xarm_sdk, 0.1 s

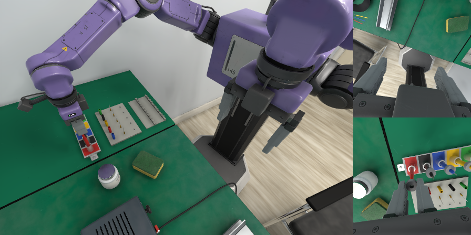R 643 -263 136, 0 0 -100, -17 -99 0, 20. L 431 137 340, 0 0 -100, 0 -100 0, 94. Base. Camera 692 182 600, -51 -44 -74, -71 70 7
right.set_servo_cartesian([642.6, -263.2, 136.2, 179.9, 0.1, -9.8])
right.set_gripper_position(179)
left.set_servo_cartesian([430.8, 137.1, 340.2, 180.0, 0.0, 0.0])
left.set_gripper_position(850)
base.move(0.0, 0.0, 0.0)

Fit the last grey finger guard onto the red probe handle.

right.set_servo_cartesian([642.7, -263.2, 122.0, 179.9, 0.0, -9.8])
right.set_gripper_position(135)
left.set_servo_cartesian([431.0, 137.1, 340.1, 180.0, 0.0, 0.0])
base.move(0.1, 0.0, 0.0)
